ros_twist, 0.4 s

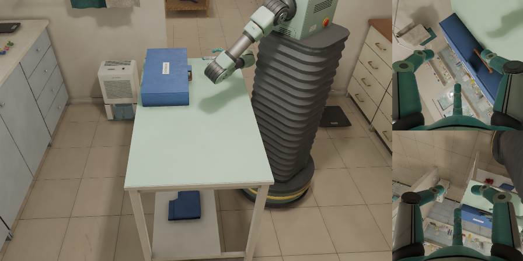R 380 -225 1204, 34 13 -93, -56 82 -9, 60, tips 0 -38 147, 33 19 147, -33 19 147. L 382 278 968, 92 25 -30, -29 -8 -95, 99, tips 0 57 147, 50 -29 147, -50 -29 147. Base. Camera -805 1390 1855, 57 -48 -66, -65 -76 -1

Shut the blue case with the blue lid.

right_twist: {linear: {x: 0.000, y: -0.001, z: 0.000}, angular: {x: 0.00, y: 0.00, z: 0.00}}
right_gripper: {position: 0.060}
right_thumb: {thumb_x: 0.000, thumb_y: 0.000, thumb_z: 0.000}
right_index: {index_x: 0.000, index_y: 0.000, index_z: 0.000}
right_middle: {middle_x: 0.000, middle_y: 0.000, middle_z: 0.000}
left_twist: {linear: {x: -0.006, y: -0.016, z: 0.006}, angular: {x: 0.00, y: 0.01, z: -0.03}}
left_gripper: {position: 0.100}
left_thumb: {thumb_x: 0.000, thumb_y: 0.000, thumb_z: 0.000}
left_index: {index_x: 0.000, index_y: 0.000, index_z: 0.000}
left_middle: {middle_x: 0.000, middle_y: 0.000, middle_z: 0.000}
cmd_vel: {linear: {x: 0.000, y: 0.000}, angular: {z: 0.000}}
